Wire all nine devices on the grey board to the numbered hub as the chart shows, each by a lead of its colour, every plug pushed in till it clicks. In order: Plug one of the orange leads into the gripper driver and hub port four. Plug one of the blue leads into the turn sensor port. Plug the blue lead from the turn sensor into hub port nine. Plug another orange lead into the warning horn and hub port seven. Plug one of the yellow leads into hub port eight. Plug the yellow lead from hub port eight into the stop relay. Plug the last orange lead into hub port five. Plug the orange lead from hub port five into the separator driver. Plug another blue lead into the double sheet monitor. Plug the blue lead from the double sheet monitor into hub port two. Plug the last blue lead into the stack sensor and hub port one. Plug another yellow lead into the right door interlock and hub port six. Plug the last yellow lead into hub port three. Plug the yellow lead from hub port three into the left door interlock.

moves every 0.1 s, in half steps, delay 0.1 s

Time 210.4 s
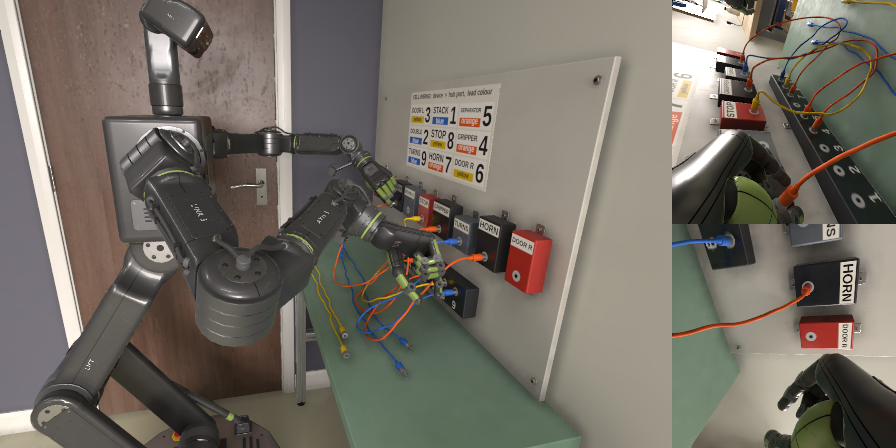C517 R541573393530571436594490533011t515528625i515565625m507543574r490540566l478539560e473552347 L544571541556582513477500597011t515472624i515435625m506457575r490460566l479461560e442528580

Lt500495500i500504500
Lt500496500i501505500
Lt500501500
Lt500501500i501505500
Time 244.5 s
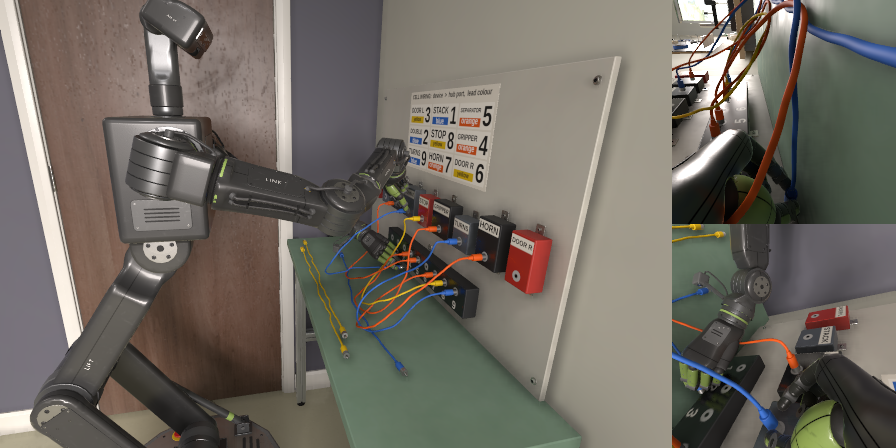C517 R552565519553584515474499597011t515528624i516565625m506543574r490541566l479539559e502545425 L552623536578562500492510599001t514464625i516441626m506456572r490460564l479461557e443569563

Lm500500497r500500497
Lm500500497l500500498
Lm500500497r500500497l500500498
hold
Rl500499501 L497498497m500500497r500499497l500499498
L493496496
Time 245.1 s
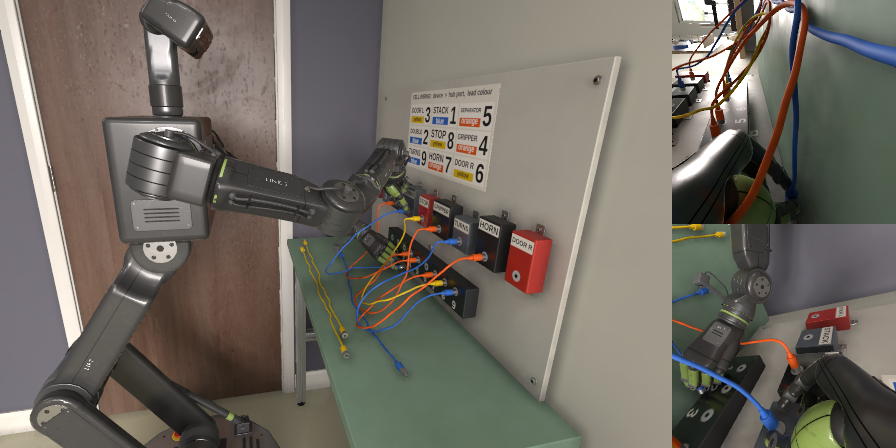C517 R552566519553584515474499597011t515528624i516565625m506543574r490541566l479540559e502545425 L552623536578562500492510599001t514464625i517441626m506456567r491460559l479460554e443569563

L486496497t502487496i501513496m500500497l500499498
L478494497t502491497i500509497m500499498r499499499
L472492498500500502500t502492498i500508498r499498500l500499500e479490522
L468492495499500506500m500500501e482484525
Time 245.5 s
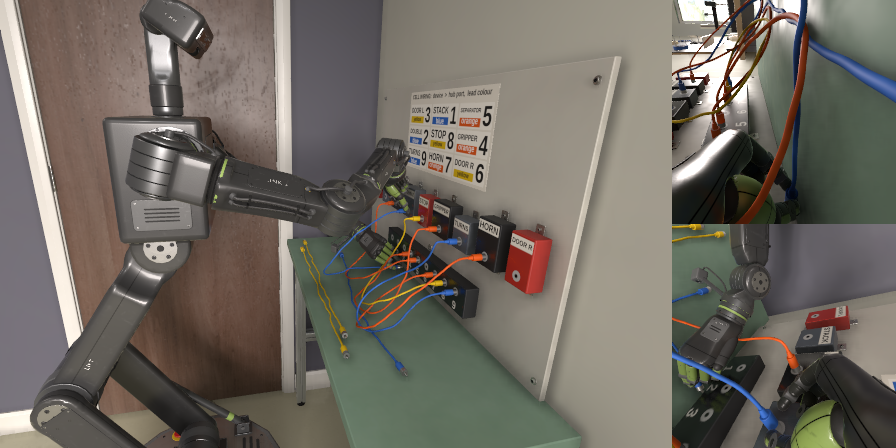C517 R552566519553583515474499597011t515528624i516565625m506543574r490541566l479539560e502545425 L549623535578562501492510599001t514465625i516441626m506456564r490459557l479459551e440569565

L469492491499498512500r500500501l500500501
Rl500501500 L470494487497496522500t501492498m500501502
L474492488496496526500
L475494491497496524500
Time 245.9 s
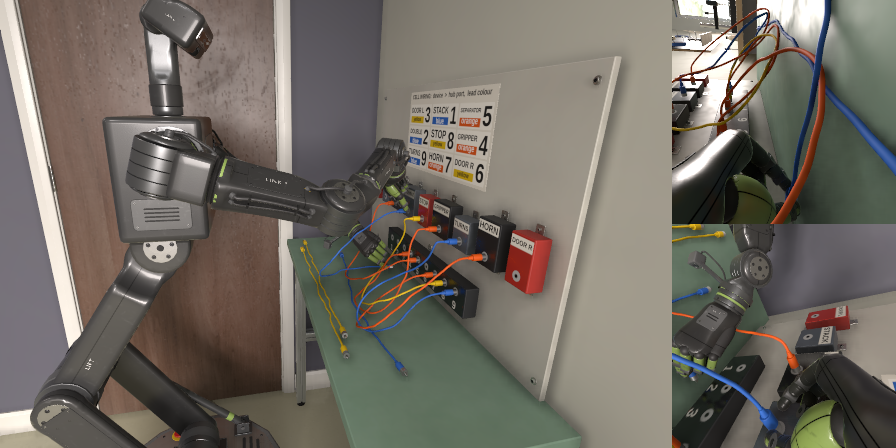C517 R552566519553584515474499597011t515528624i516565625m506543574r490541566l479539560e502545425 L542622534572569501489510599001t514465625i516441626m507456565r490458558l478459552e437564571

Rl499500500 L481494492499496516500
hold
hold
hold
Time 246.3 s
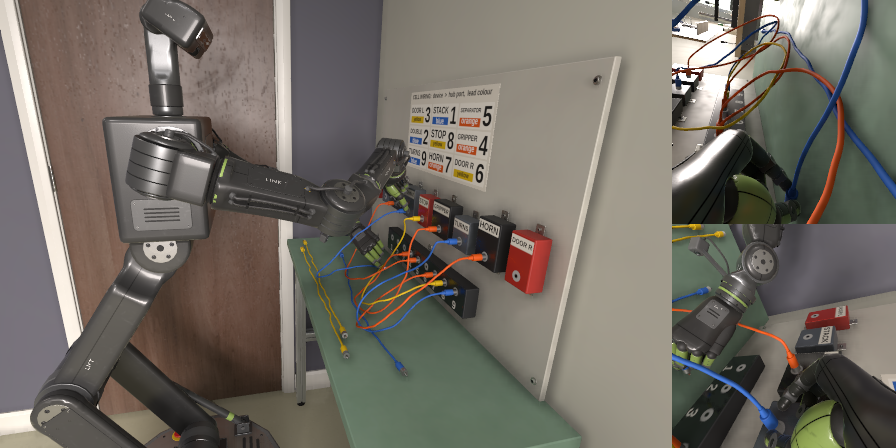C517 R552565519553583515474499597011t515528624i516565625m506543574r490541566l478539560e502545425 L538622533564577502485510598001t514465625i516441626m507456566r490458558l478459552e438560573

Rl501500500 L498502498t501493498i501507498m500500501r500500501l501500501
L498506498r500500502l501501502
L500506498m500500502
L500504498
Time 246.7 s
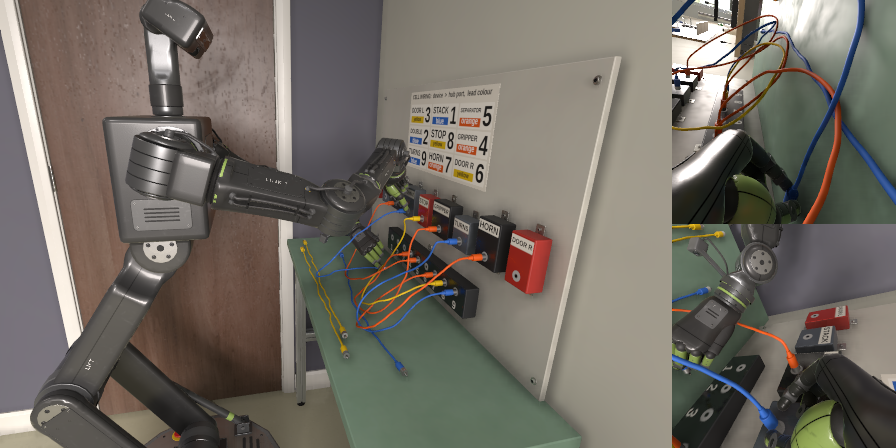C517 R552565519553584515474499597011t515528624i516565625m506543574r490541566l479539560e502545425 L538622533564577501486510598001t514465625i516441626m507456566r490458559l479459553e438560573

hold
hold
L498502498510500502500
L499502496516500503500
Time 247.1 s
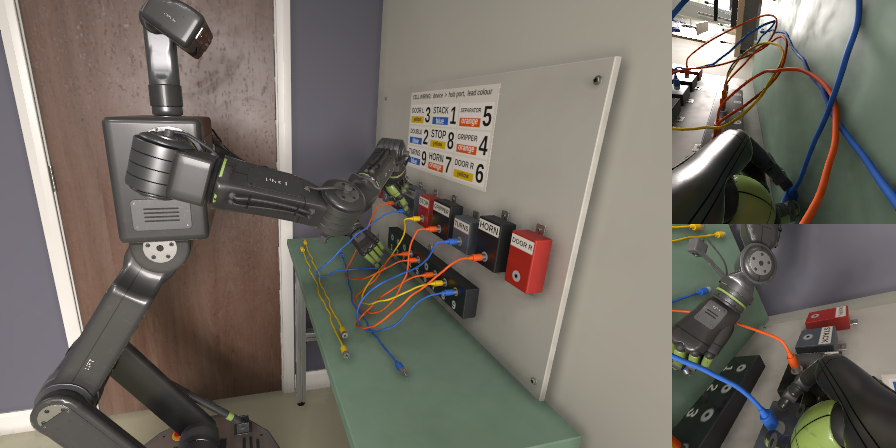C517 R552566519553584515474499597011t515528624i516565625m506543574r490541566l479539560e502545425 L538623533564577502486510598001t513465625i516441626m507456568r490458560l479460554e438561573

L500502498512500503500
hold
hold
L498498500t502492498i501509497
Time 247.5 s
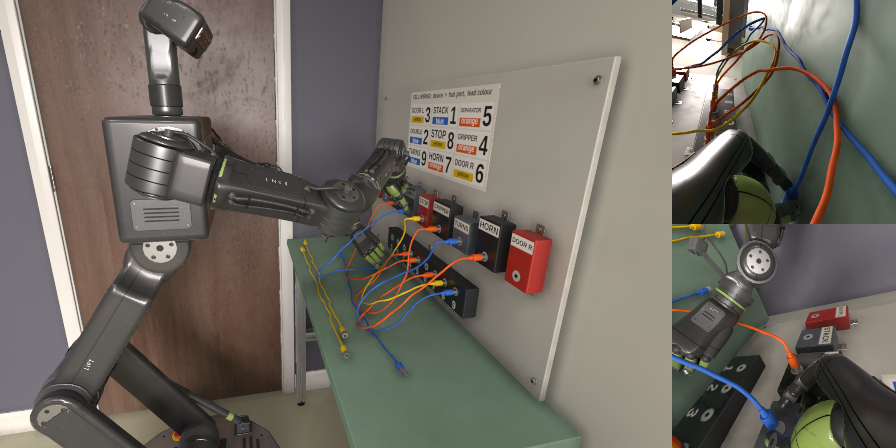C517 R552566519553584515474499597011t515528624i516565625m506543574r490541566l479539560e502545425 L538623533563577507486503599001t513465625i516441626m507456568r490458560l479460554e440558573

L498492500t503487496i502513495m500500499
L497486497t503485495i503515494m500499498r500499498l500499498
L495478495t503488497i502511497m500500497r500499497e502480509
L495468493t502492498i501507498m500500498
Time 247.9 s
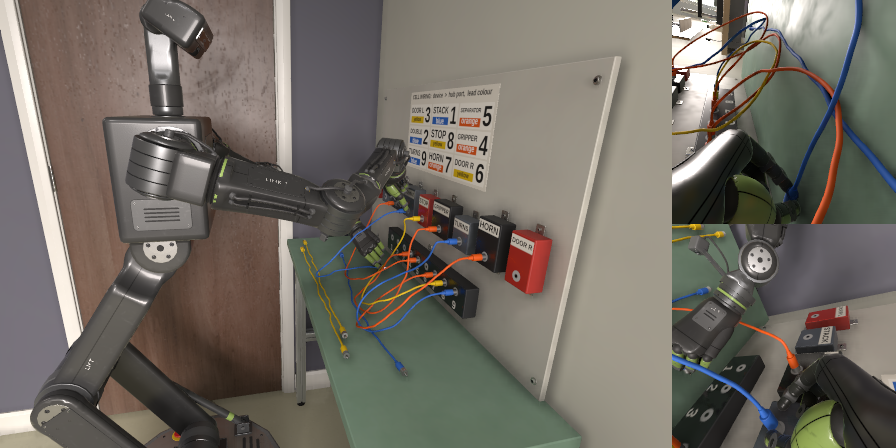C517 R552565519553584515474499597011t515528624i516565625m506543574r490541566l479539559e502545425 L538622533563578507485502599001t514465625i516442626m507456567r490458560l479460554e440557574

L496456491502500500500r500500499
L496450491505494495500r500500501
L499446487505488487500m500500501l500500501
L501444486505488487500
